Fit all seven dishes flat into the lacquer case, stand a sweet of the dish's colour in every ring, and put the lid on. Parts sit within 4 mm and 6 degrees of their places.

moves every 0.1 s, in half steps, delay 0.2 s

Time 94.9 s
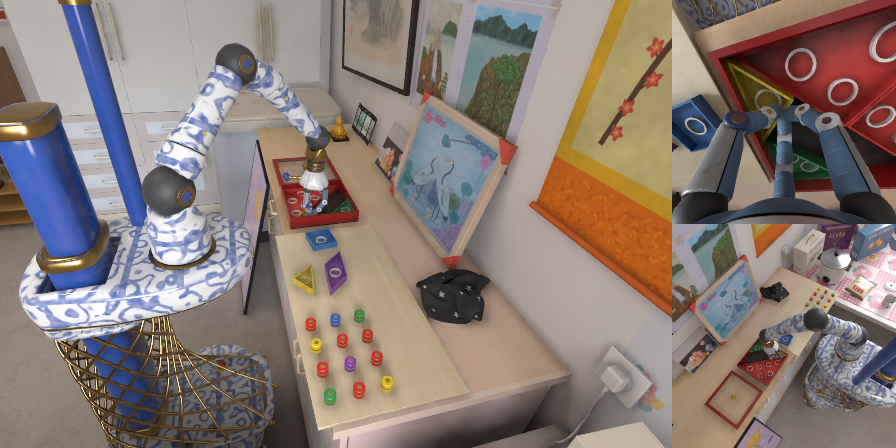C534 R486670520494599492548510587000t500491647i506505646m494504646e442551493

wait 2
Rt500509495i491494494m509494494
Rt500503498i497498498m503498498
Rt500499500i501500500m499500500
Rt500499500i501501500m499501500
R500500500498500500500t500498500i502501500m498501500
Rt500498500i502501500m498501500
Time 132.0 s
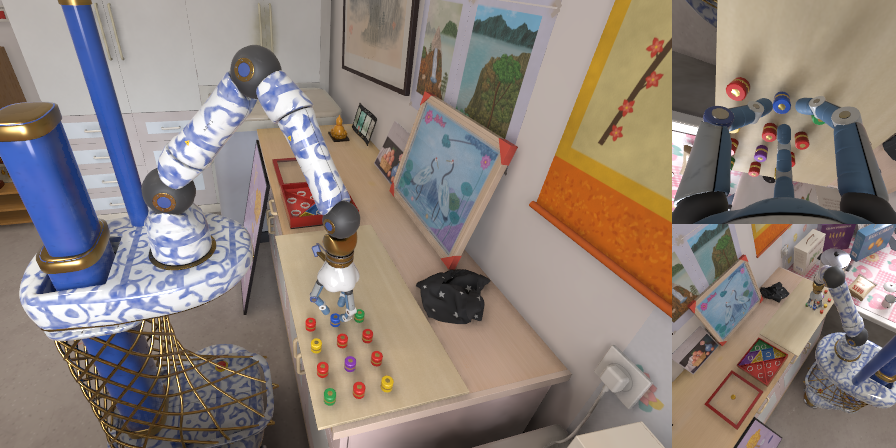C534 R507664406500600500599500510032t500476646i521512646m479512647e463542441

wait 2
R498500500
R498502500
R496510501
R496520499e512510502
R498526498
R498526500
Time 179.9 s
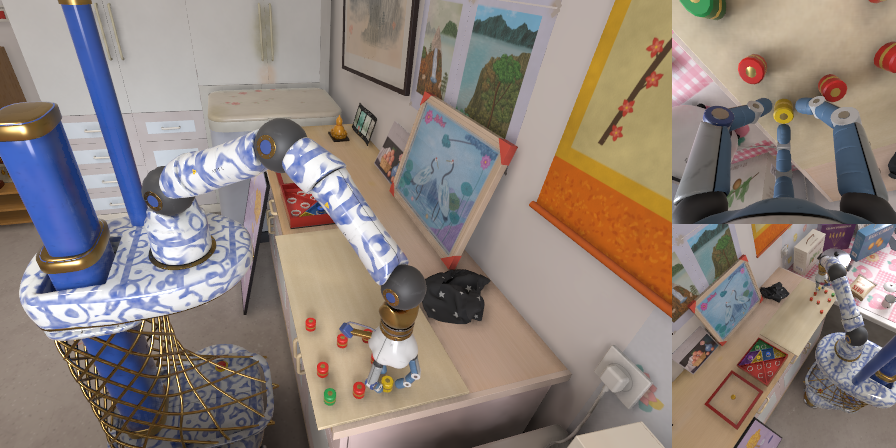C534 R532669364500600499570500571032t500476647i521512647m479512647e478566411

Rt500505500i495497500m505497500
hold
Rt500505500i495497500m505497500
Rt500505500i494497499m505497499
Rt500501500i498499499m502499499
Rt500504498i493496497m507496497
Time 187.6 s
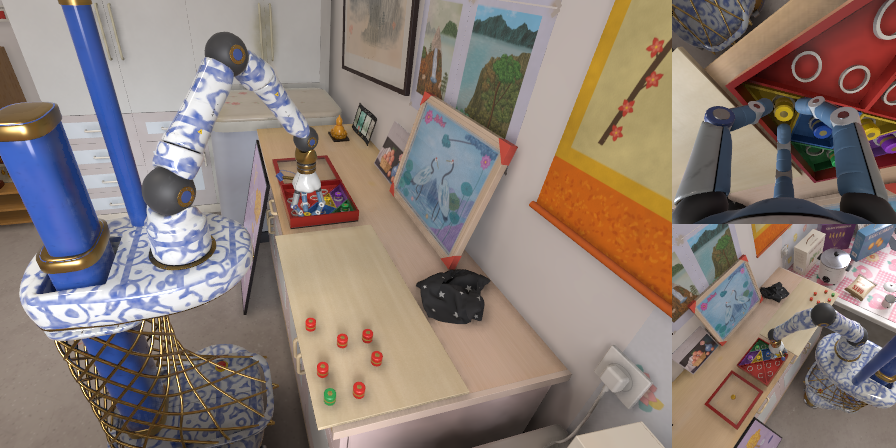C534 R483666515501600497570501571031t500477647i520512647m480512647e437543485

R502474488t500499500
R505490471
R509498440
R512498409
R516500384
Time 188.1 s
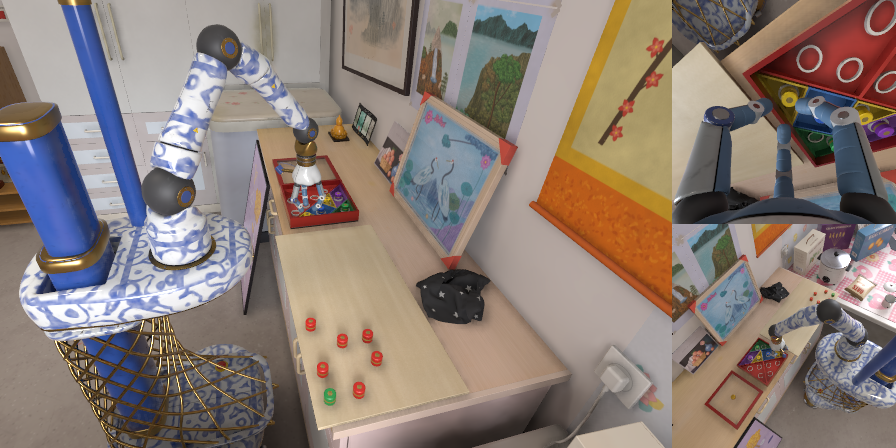C534 R483660511501600497570501571031t500476647i520512647m480512647e436538479

R518500372500500502500
R519500363
R519500363500500500500
R519500363
R519500365
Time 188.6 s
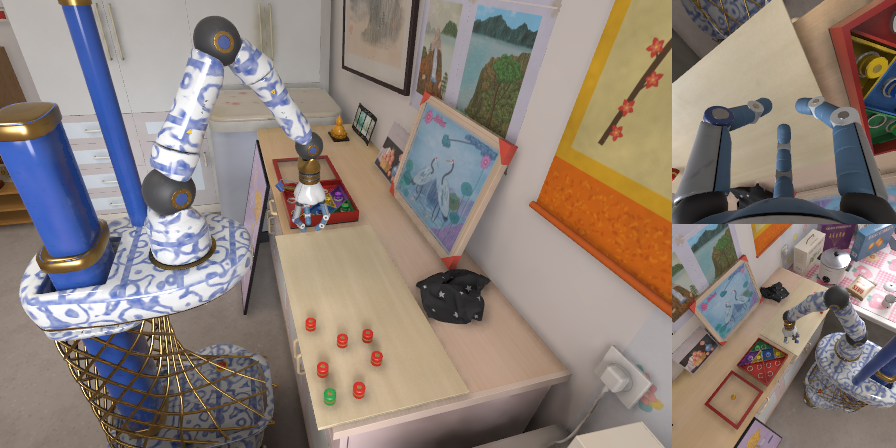C534 R488660479501600498570501572031t500476647i520512647m480512647e440532463

R519500365
R519500365e521500454
R519500365e523504456
R519500365500502500500e527506451
R521500365
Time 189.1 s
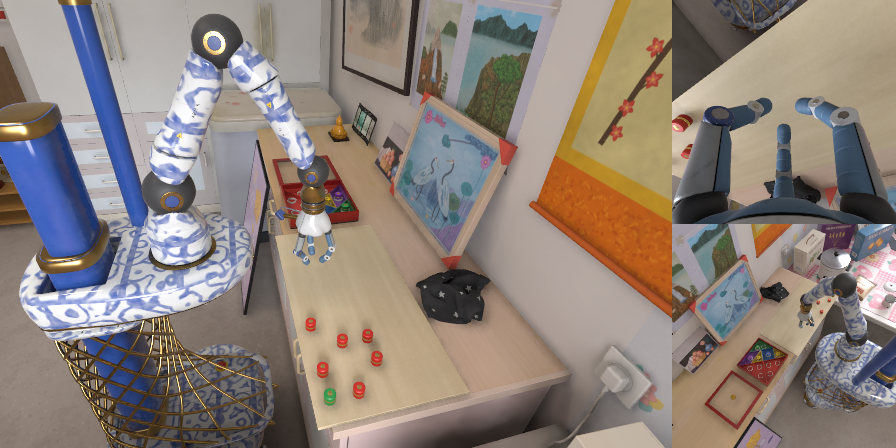C534 R492660442501600499570500572031t500476647i520512647m480512647e446531448

R521500365498500500500
R519500365
R519500363
R519500365500500500500
R521502367
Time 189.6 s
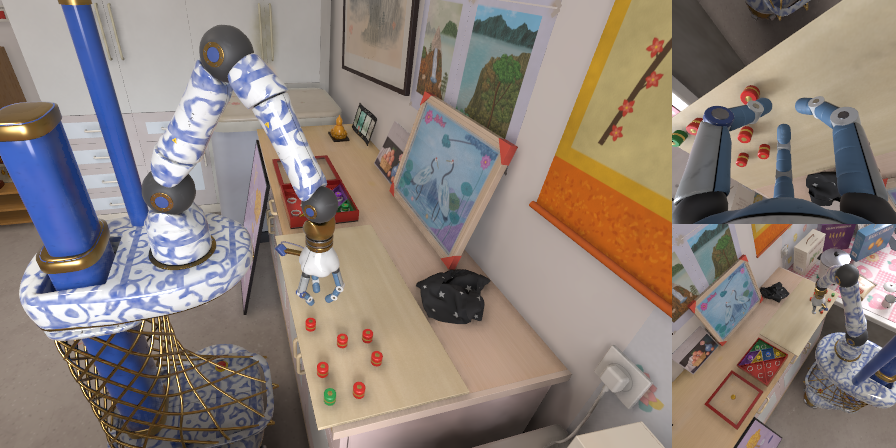C534 R497660406500600500570500571031t500476647i520512647m480512647e454536432

R521504365
R519508367
R515510380e531544440
R514510397
R511510429
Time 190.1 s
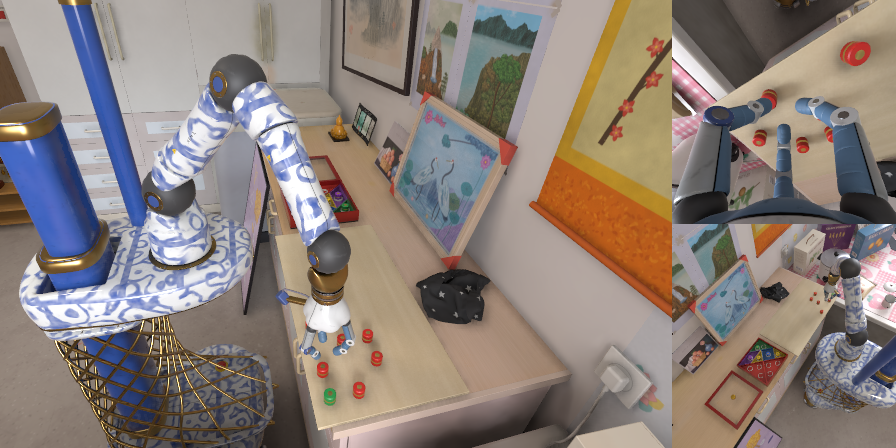C534 R502662370499600501570500571031t500476647i520512647m480512647e462546414

R508508460
R504504485
R501502496
R500500500500500500500
hold
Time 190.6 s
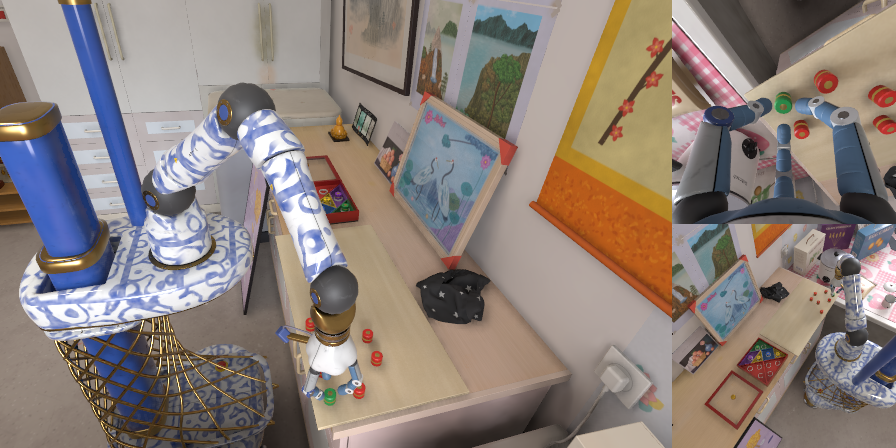C534 R503664357500600500570500571031t500476647i520512647m480512647e465551408

R500500500
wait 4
R500502500
R500508500
R500516500
R498520500500500498500
R498522502
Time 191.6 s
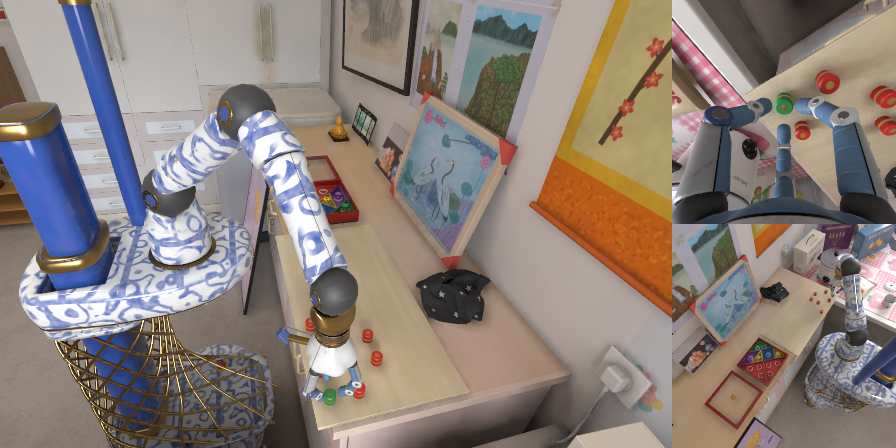C534 R503665356500600500570500571031t500476647i520512647m480512647e465552407

R500516502
R502508500
R500502500
hold
hold
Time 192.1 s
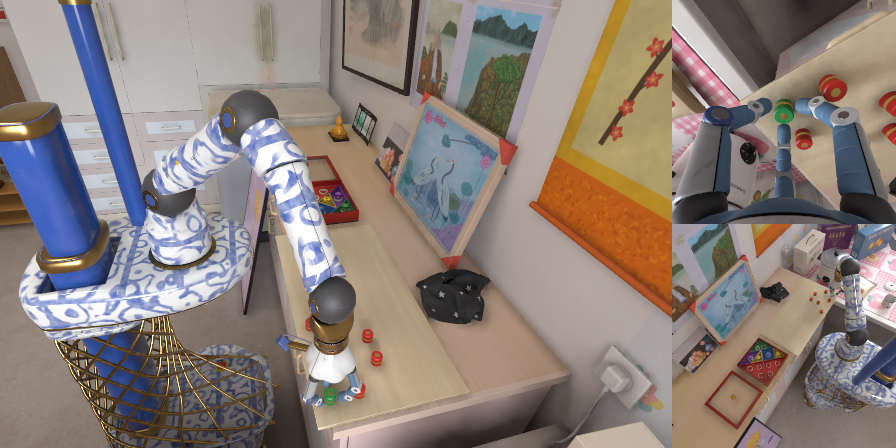C534 R504669356501600500570500571031t500476647i520512647m480512647e466553406

hold
Rt500505500i495497500m505497500
hold
Rt500505500i495497500
Rt500505500i494497500m505497500
Rt500502499i496498498m503498498
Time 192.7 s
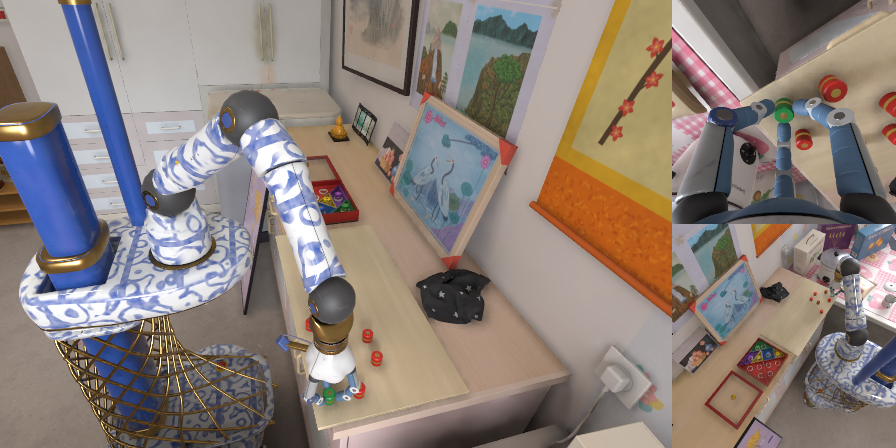C534 R503669357501600500570500571023t500480647i517510648m483510647e466553406

Rt500505497i492495495m508495496
Rt500509495i487492492m513493493
Rt500511495i486492492m514493492
R500494500
R500484500
R500466500
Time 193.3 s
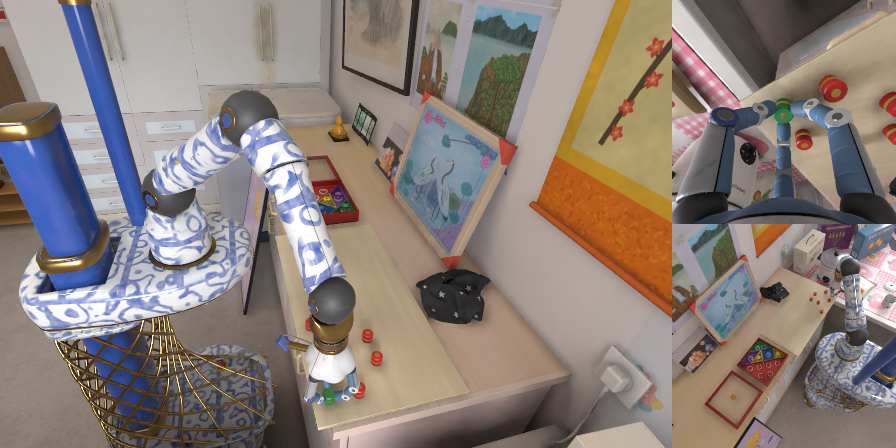C534 R503669357501600500570500571019t500481646i515509646m485508646e466553406

R500446502m513493494
R502444512
R500462528
R501480557
R502494591
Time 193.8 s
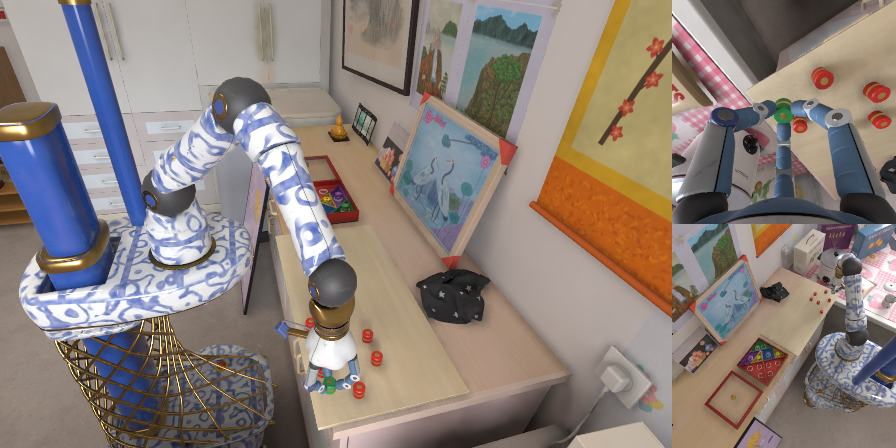C534 R503658358501600500570500571019t500482646i515509646m485508646e462547411

R505498617
R503500631
R502500637498500502500e484474577
R504500637e484478576
R506500639e482482568
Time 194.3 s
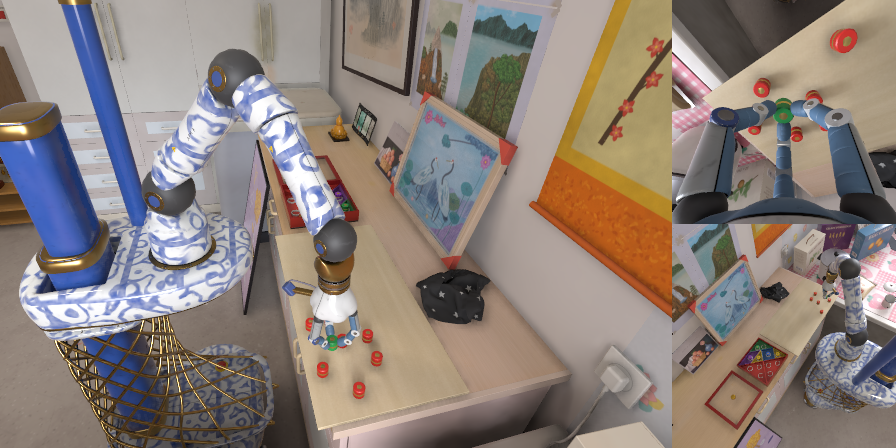C534 R504657386501600499570500571019t500482646i515509646m485508646e457538428

R504500637e482484562
R502500639e481488560
R504500637
R504500637
R504500639500500500500
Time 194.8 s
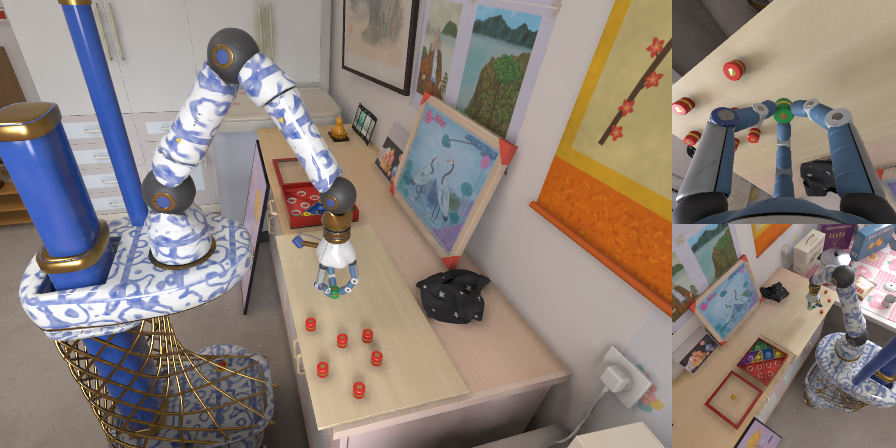C534 R506657424500600498570501571019t500482646i515509646m485508646e453535445

R504500639
R504500637
R504500639
R504500639
R504500637e494522566
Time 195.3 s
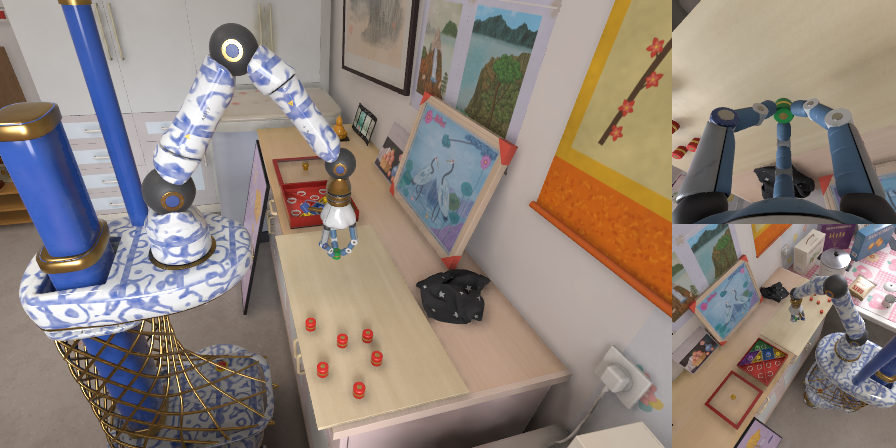C534 R507657461500600497570502571019t500482646i515509646m485508646e450536461

R504502637
R504504639500500500500
R505504635
R505506633
R505508619
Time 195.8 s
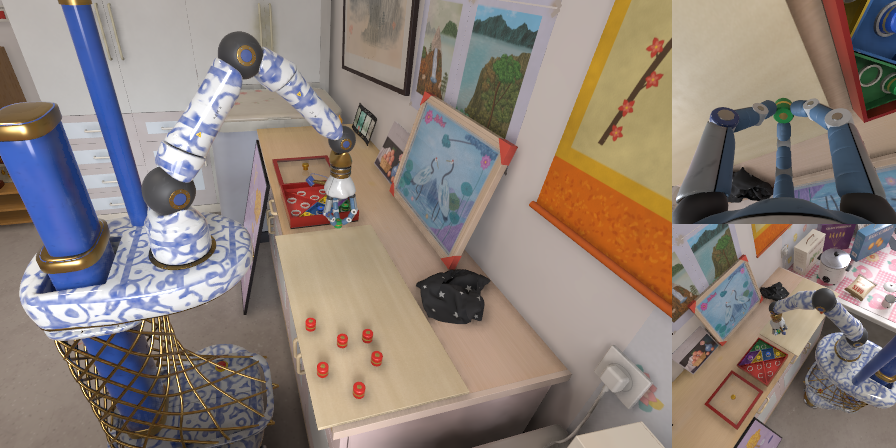C534 R508658498500600496570503571019t500482646i515509646m485508646e450545479

R504508590502500498500
R503508556
R500506528
hold
R500500502
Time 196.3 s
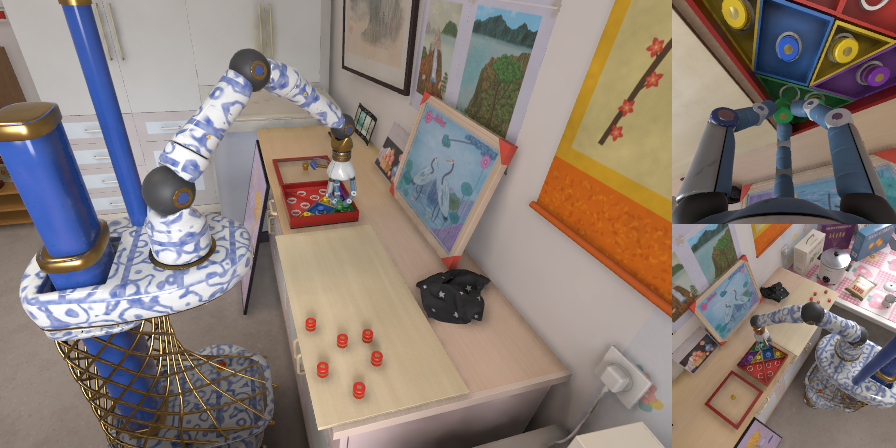C534 R509660523501600496570503571019t500482646i515509646m485508646e450553489

hold
hold
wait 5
R502502498
R502504498
R502510498
